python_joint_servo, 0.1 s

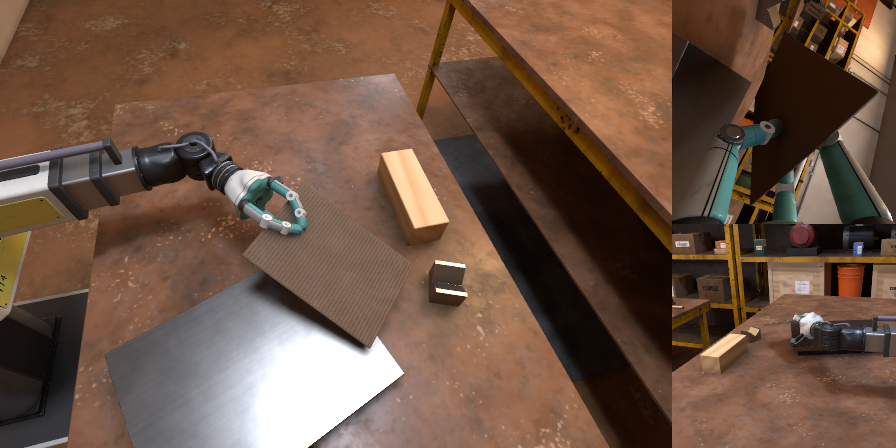R joints -6 37 37 -86 -58 88, 715 -135 159, 62 -78 -6, 3 -5 100, 0, tips 0 -10 144, 5 5 146, -5 5 146. Torso joints 493. Camera 673 -483 677, 17 54 -82, 97 -24 4
arm.servo_j([-0.110, 0.037, 0.037, -1.504, -1.006, 1.541])
arm.gripper.move(0.000)
arm.move_thumb(0.000, -0.010, 0.144)
arm.move_index(0.005, 0.005, 0.146)
arm.move_middle(-0.005, 0.005, 0.146)
torso.move(0.493)

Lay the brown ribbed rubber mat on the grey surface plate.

arm.servo_j([-0.132, 0.025, 0.025, -1.510, -1.220, 1.556])
arm.gripper.move(0.022)
arm.move_thumb(0.000, 0.008, 0.133)
arm.move_index(-0.021, -0.012, 0.123)
arm.move_middle(0.021, -0.012, 0.123)
